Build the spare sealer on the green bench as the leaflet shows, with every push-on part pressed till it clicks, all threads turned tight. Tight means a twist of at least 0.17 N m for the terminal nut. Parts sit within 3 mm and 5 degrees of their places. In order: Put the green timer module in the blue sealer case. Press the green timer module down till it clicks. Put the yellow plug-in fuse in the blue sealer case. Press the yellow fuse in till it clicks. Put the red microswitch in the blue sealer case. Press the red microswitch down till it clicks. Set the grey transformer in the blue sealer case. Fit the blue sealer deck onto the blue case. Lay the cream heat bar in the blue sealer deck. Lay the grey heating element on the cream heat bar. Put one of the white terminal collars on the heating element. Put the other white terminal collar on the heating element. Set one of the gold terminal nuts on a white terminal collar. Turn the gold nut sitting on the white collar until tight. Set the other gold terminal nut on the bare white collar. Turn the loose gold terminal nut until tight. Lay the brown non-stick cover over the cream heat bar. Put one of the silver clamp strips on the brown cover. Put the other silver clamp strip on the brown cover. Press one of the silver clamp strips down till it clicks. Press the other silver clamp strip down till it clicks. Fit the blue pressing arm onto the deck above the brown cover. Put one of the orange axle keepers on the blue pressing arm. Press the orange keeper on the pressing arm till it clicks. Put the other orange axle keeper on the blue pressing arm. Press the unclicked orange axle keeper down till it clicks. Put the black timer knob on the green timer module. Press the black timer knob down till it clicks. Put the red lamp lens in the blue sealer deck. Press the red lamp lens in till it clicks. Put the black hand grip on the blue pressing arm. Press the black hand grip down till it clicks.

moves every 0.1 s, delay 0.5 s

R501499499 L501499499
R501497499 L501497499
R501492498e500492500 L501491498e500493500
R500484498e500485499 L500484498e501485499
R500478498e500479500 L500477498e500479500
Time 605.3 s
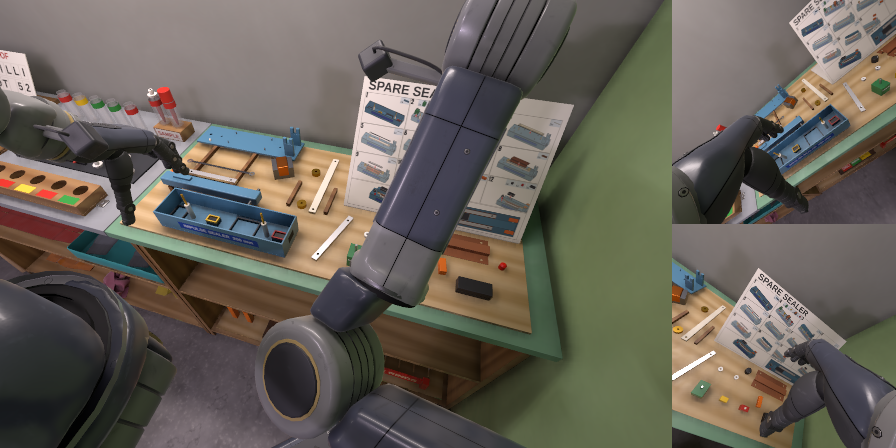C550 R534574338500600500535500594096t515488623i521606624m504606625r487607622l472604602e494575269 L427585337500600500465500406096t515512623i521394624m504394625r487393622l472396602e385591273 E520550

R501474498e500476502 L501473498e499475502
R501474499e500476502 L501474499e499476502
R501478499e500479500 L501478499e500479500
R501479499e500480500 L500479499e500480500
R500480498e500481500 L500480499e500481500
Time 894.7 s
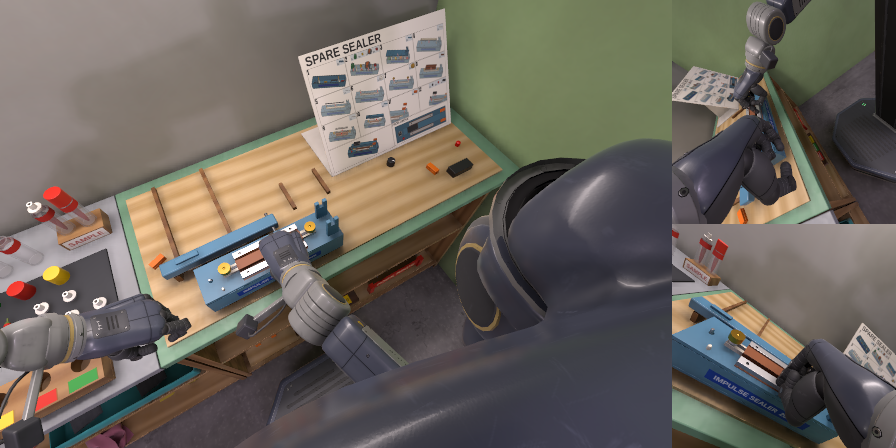C560 R466649314483594530454465582000t521544580i517548624m506544575r490540566l478538559e544616224 L425637271500600500413500450008t517470606i518437607m507457574r490460566l479461559e385590186 E470560

hold
hold
Lt500501502i500498503m499500502
Lt501506508i499490511m499499512
Lt501522517i501475517m498489532
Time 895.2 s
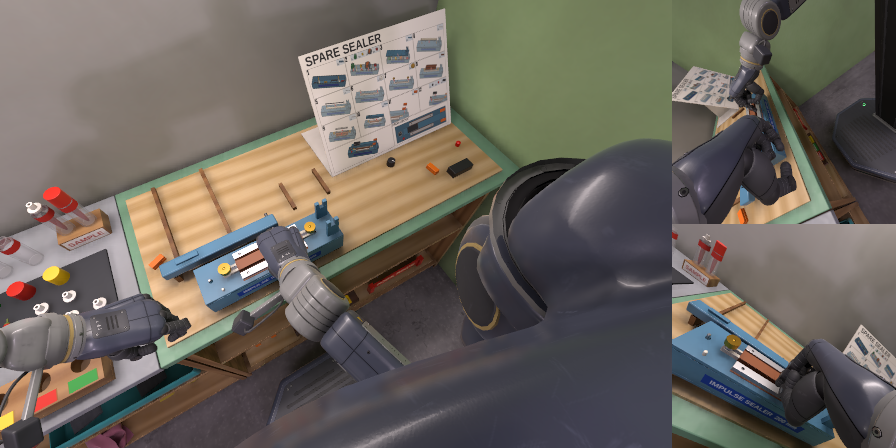C560 R465646314484594530454466582000t521544580i518547624m506544575r490540566l478538559e544617225 L425637271500600500413500450008t517470606i518437607m507457574r490460566l479461559e385590186 E470560

Lt499535516i504465514m498460547
Lt500533509i506470505m501441538
Lt498521501i506483500m502453519
Lt498510498i503493499m502472503
Lm501489500
hold
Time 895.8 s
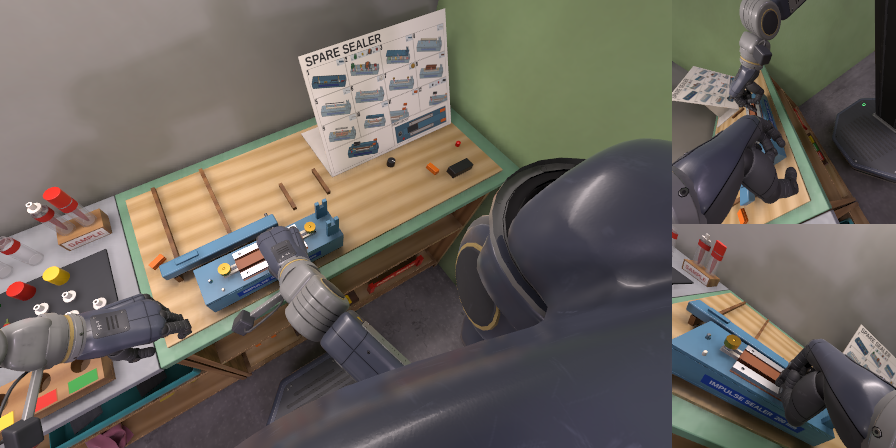C560 R465646314484594530454466582000t521544580i518548624m506544575r490540566l478538559e544617225 L425637271500600500413500450031t518482619i517419622m505453596r490460566l479461559e385590186 E470560

Lm500497500
hold
hold
hold
R510488507 L502495512499490502500t500488502i500506501m500507500
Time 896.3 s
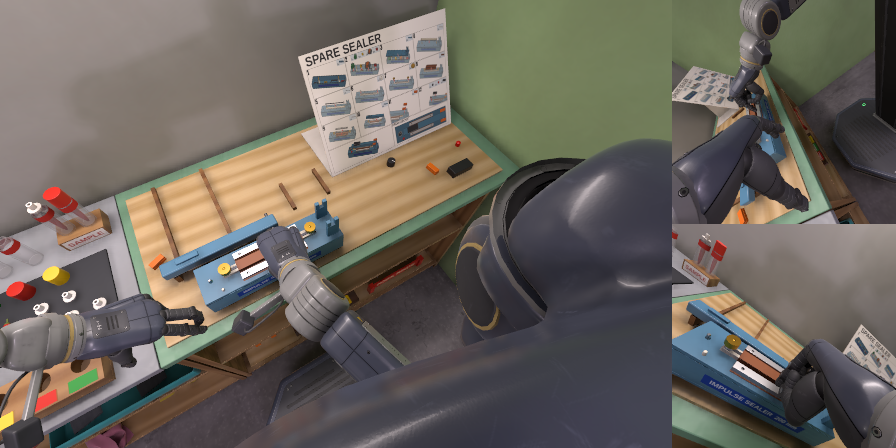C560 R465646314484594530454466582000t521544580i518548624m506544575r490540566l478538559e544617225 L425637271500600500413500450096t516512623i523395625m506395625r490460566l479461559e385590186 E470560

R519476514499499499500 L504491526498479503500t500483502i500512501m500512500
R528472521497499499500 L506489535496472504500t500485501m500512500
R535474527496499498500 L506489540495468505500t500489500m500512500
R538480530496498498500 L506490543495466504500t500490500i500506499m500512500
R540486531497498498500 L506493543495466503500t499487500i500508499m500512500
R542492531497498498500 L506498542495466503500t500488500i500509500m500512500
R542496531496498498500 L505503542494466502500i500510500m500511500
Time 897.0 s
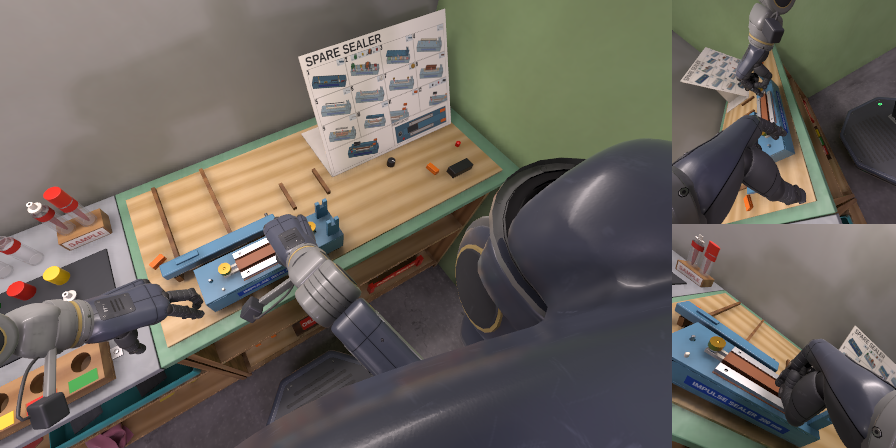C560 R471639318484595529453467582000t521544580i518548624m506544575r490540566l478538559e545619228 L426635278498600497426496433081t515500625i523406627m506402625r490460566l479461559e383591191 E470560

R542498532496498498500 L504511542494466501500t500498500i500511500m500505500e510504557
R542499533497498498500 L504519541494466501500t500498500i500504500m500504500e515505553
R542500532497498498500 L504527540494466500500t500502500i500501500m500501500e521508548
R543500532496498497500 L504531537495468499500t500495499i500502499m500504499
R543500532496498497500 L502528529496475499500t500499500i500503500m500501500
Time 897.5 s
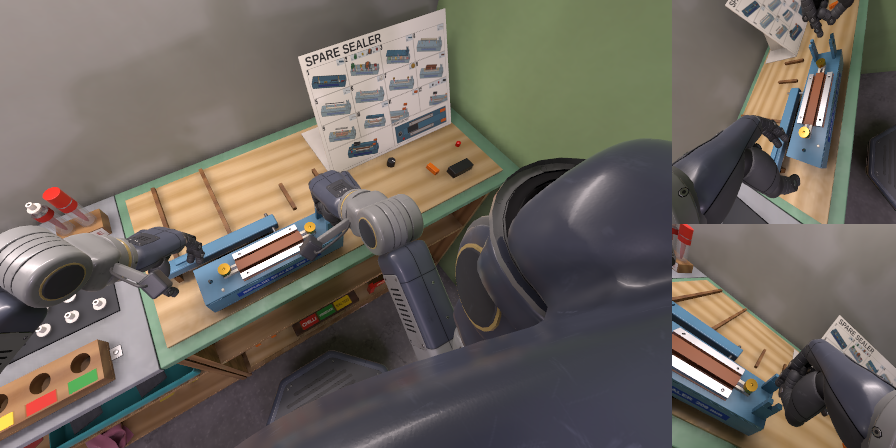C560 R492631334487597522450475583000t521544580i518548624m506544575r490540566l478538559e541626239 L429632301497599484479484403049t515483625i523417626m506420626r490460566l479461559e379592219 E470560

R542499532497498498500 L501522520497482499500t500494499i500504499m500503499r500500499
R541499531497499498500 L500512509499490500500t500501500i500501500m500499500r499500500
R541499531497499497500 L501504501500497500500
R541499531496498497500
R542500531496498497500
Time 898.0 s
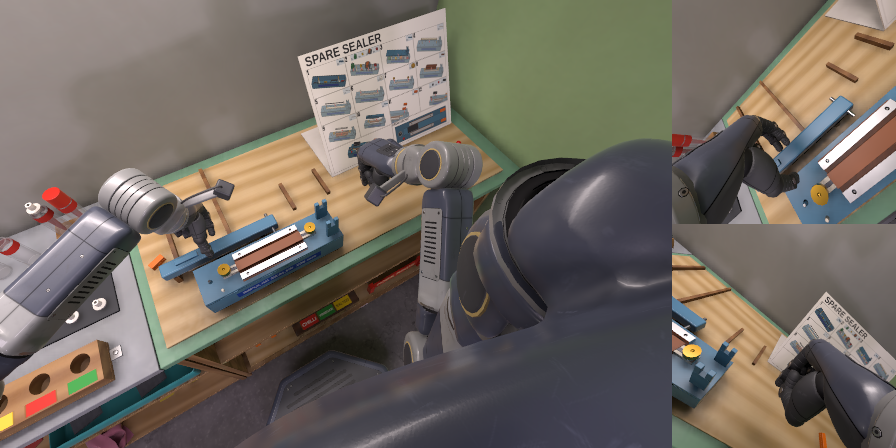C560 R516631352491599514445483582000t521544580i518548624m506544575r490540566l478538559e536631261 L431644322511596475538473411039t515480624i523425625m506427625r490460566l479461559e388596246 E470560

R541502531497498497500
R539503530498499497500e520485532
R537506529498499497500
R535509526498499497500
R529510521498499498500 L499499499
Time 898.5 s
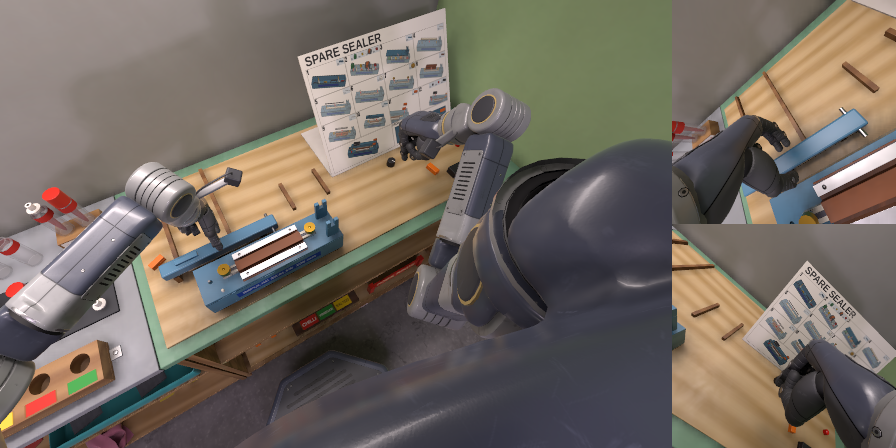C560 R539631370494600507442491581000t521544580i518548624m506544575r490540566l478538559e540629287 L432649326515596475548471417038t515480624i523427625m506426625r490460566l479461559e393598251 E470560

R522510516498499498500
R511507508
R503502501
hold
hold
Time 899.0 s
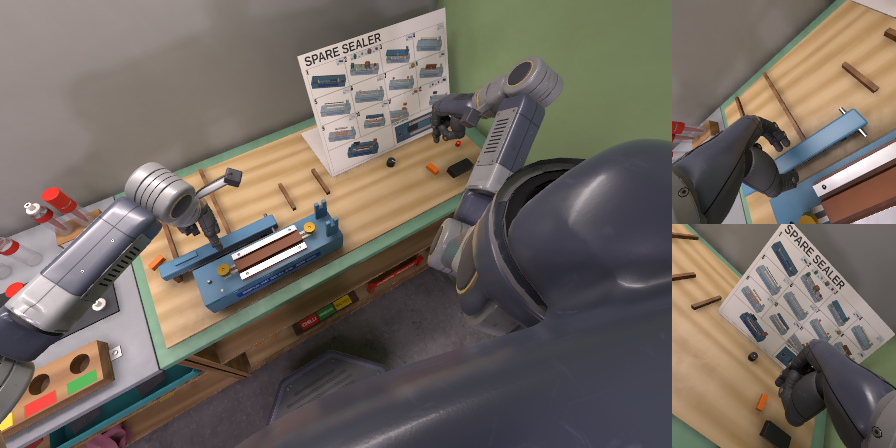C560 R559635385498600501439498579000t521544580i518548624m506544575r490540566l478538559e550621304 L431648326515596475548471417038t515480624i523427625m506426625r490460566l479461559e393598251 E470560

hold
hold
R499499499
R498498499 L499499499
hold
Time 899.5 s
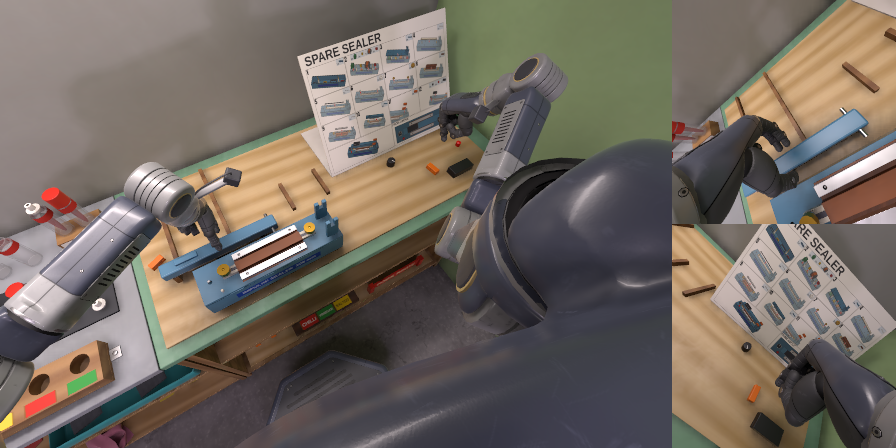C560 R564637389500600500439500579000t521544580i518548624m506544575r490540566l478538559e553618308 L431648326515596475548471417038t515480624i523427625m506426625r490460566l479461559e393598251 E470560

R498499498
R499499498
hold
L500502499
R500499499 L500510499
L501516500
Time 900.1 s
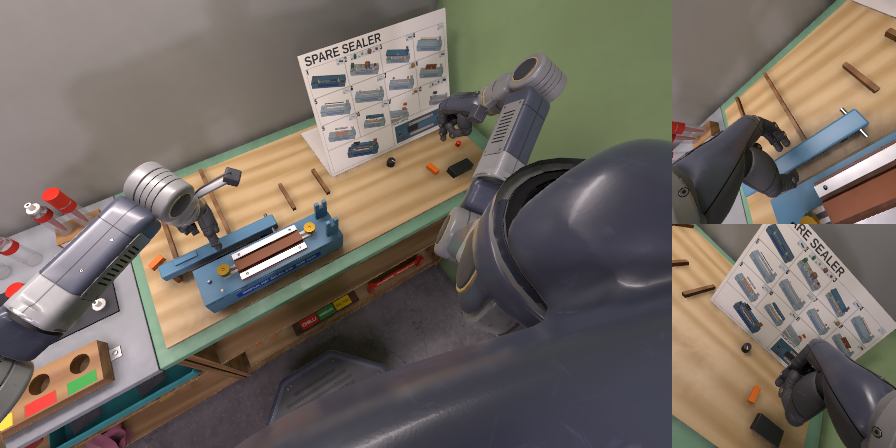C560 R564637389500600500439500579000t521544580i518548624m506544575r490540566l478538559e553618308 L431648326515596475548471417038t515480624i523427625m506426625r490460566l479461559e393598251 E470560

L500517500
L500515499e502503499
L499511498
L499507498
hold
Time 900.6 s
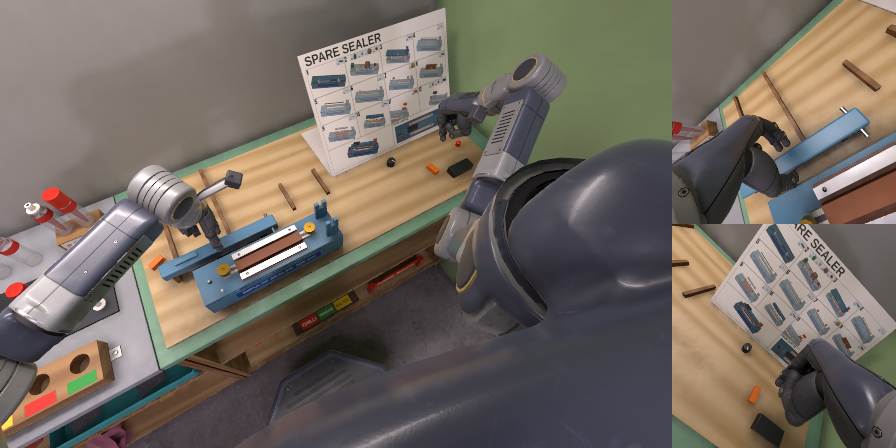C560 R563637389500600500439500579000t521544580i518548624m506544575r490540566l478538559e553618308 L431651326515596474548471417038t515480624i523427625m506426625r490460566l479461559e393598251 E470560

L500500499
hold
hold
Lt500495500i500504500m500504500
hold
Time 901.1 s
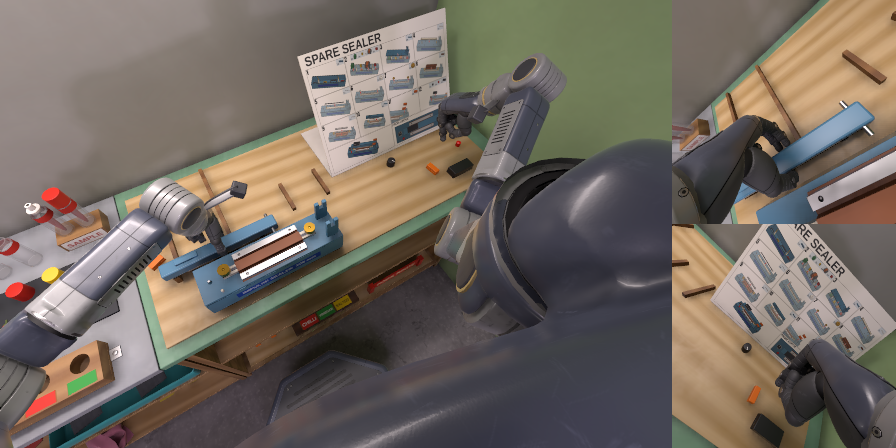C560 R563637389500600500439500579000t521544580i518548624m506544575r490540566l478538559e553618308 L431658326515596474548471417038t515480624i523427625m506426625r490460566l479461559e394600250 E470560

Lm500504500
Lt500501500i500504500m500504500
Lt500494499i500502500m500502500
Lt501485497i500506499m500506498r500499498l500500498
Lt502476493i499508498m500508497r501500497
Lt502477493i499509497m500509496l501500497
L500496499t502477493i499511497m499511496r500500497
L500488499i499512497r500500497l501499498
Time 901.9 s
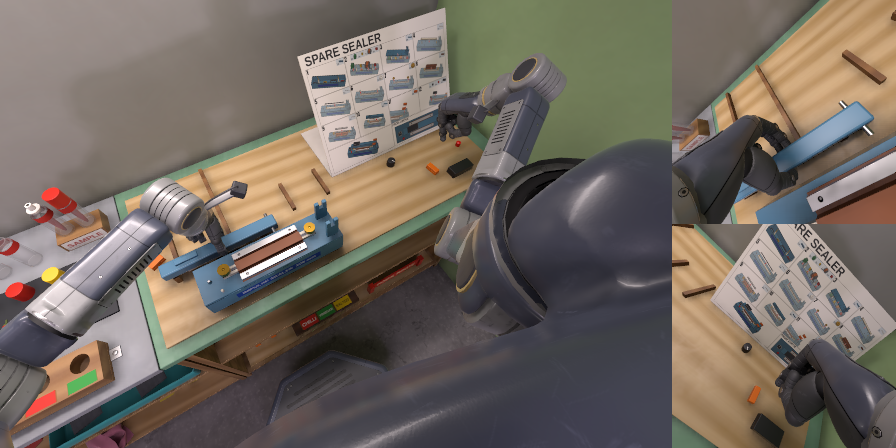C560 R563637389500600500439500579000t521544580i518548624m506544575r490540566l478538559e553618308 L431658327515596475548471417032t515478625i523430625m506430625r490460566l479461559e394601250 E470560

L500480499t501479494m499512496l500500498
L499476499r500500497l500500498
L499476499
L500476499t502479494r500499497l500499498e495489505
L500477499e495488506
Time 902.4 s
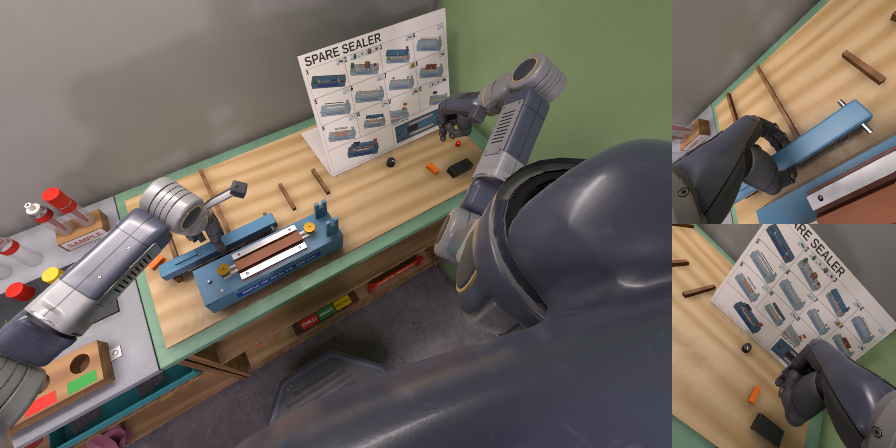C560 R563637389500600500439500579000t521544580i518548624m506544575r490540566l478538559e553618308 L431657326515596474548471417028t516473624i524430625m506430625r490460562l479461556e394600250 E470560

L500477499e496490505
L504474498r499499498l500499498e498490507
L514468497e501488513
L526466496e506488519
L538471494r500498499e512489524
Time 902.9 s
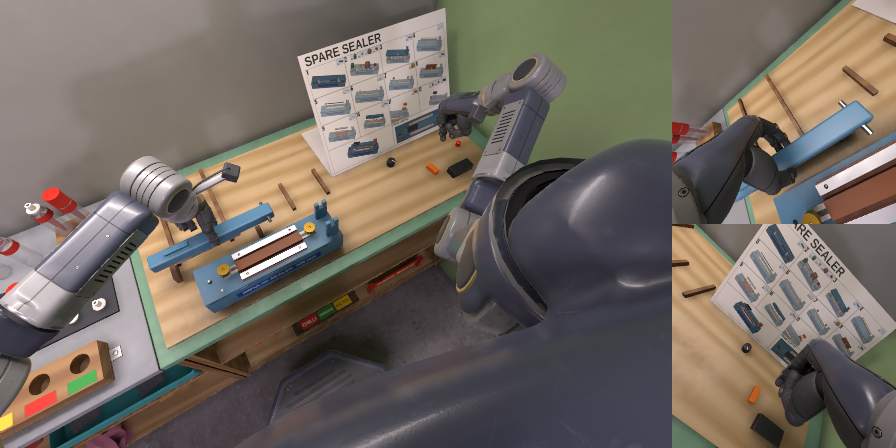C560 R563637389500600500439500579000t521544580i518548624m506544575r490540566l478538559e553618308 L431645327515596475548471417028t515474624i524431625m506430625r490460558l479460553e392596252 E470560

L546480493e518492526
L550490493e523496526
L548498493e525499523
L539503494e522502517
L527505495e516503511
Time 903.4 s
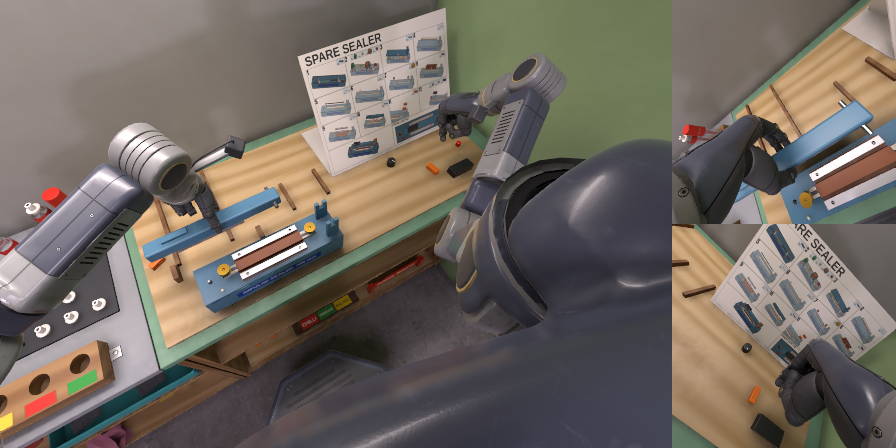C560 R564637389500600500439500579000t521544580i518548624m506544575r490540566l478538559e553618308 L440629326515596475548471417028t515474624i524431625m506430625r490459556l478459551e392590258 E470560

L512503497
L502500498
hold
hold
hold
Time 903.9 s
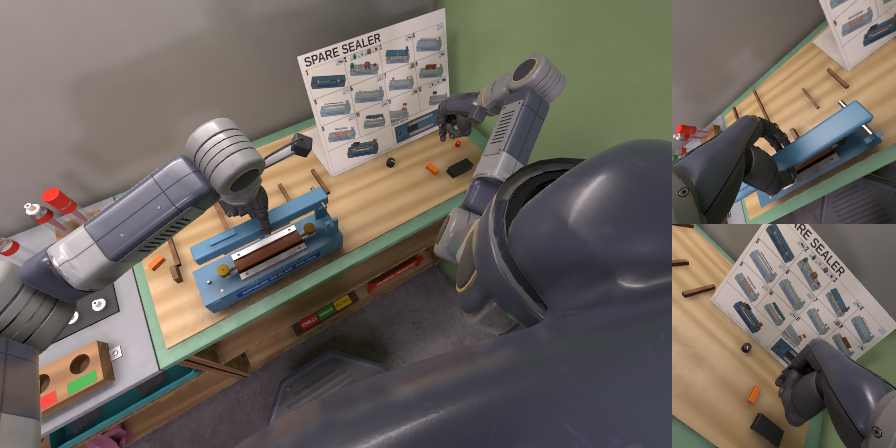C560 R563638388500600500439500579000t521544580i518548624m506544575r490540566l478538559e553618307 L463627322514596475548471417028t515474624i524431625m506430625r490457556l478459551e404589270 E470560

L500505499
L500511498501501500500
L500513498501500501500
L500512498501500501500
L500512498501500501500
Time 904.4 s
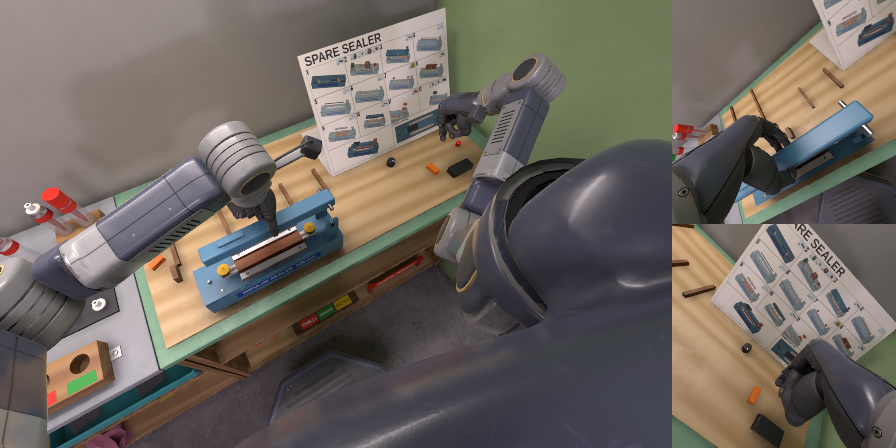C560 R563637388500600500439500579000t521544580i518548624m506544575r490540566l478538559e553618307 L465627322515596475548471417028t515474624i524431625m506430625r490457556l478459551e406589272 E470560

L500512498501500501500
L499511499
L499511499
L499510499e499502498
L500509498e499501498
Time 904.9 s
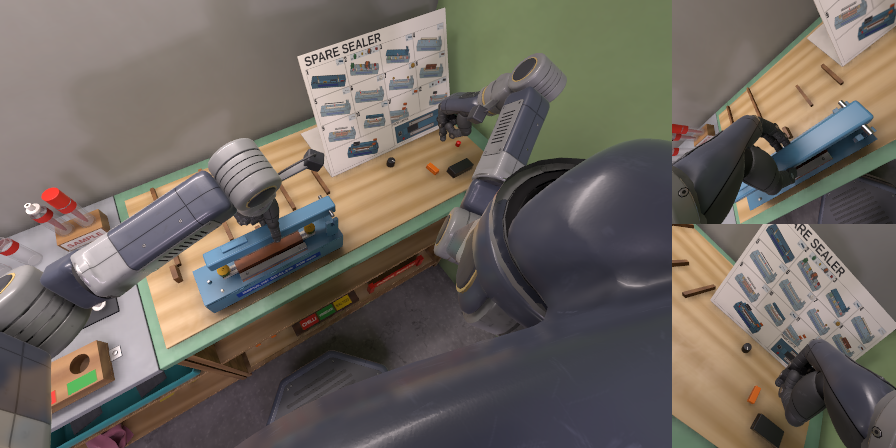C560 R563637388500600500439500579000t521544580i518548624m506544575r490540566l478538559e553618307 L466634322513596476548472417028t515474624i524431625m506430625r490457556l478459551e407592270 E470560

L500506498
hold
hold
hold
L500495499
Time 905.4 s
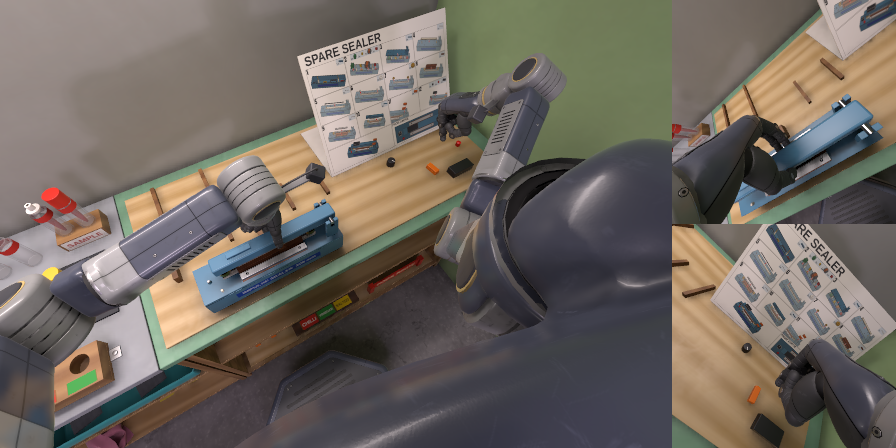C560 R563637388500600500439500579000t521544580i518548624m506544575r490540566l478538559e553618308 L465640322513596476548473417028t515474624i524431625m506430625r490457556l478459551e407594268 E470560

L500490499
L500488499
L500488499
L499488499
L499489499
L500493499
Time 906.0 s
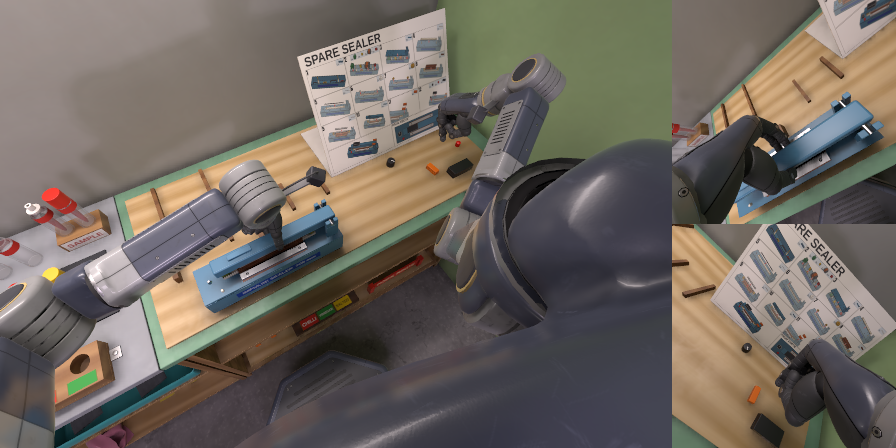C560 R563638389500600500439500579000t521544580i518548624m506544575r490540566l478538559e553618307 L465641322513596476548473417028t515474624i524431625m506431625r490457556l478459551e407595268 E470560

L500497498
hold
hold
Lt503479494i498513497
hold
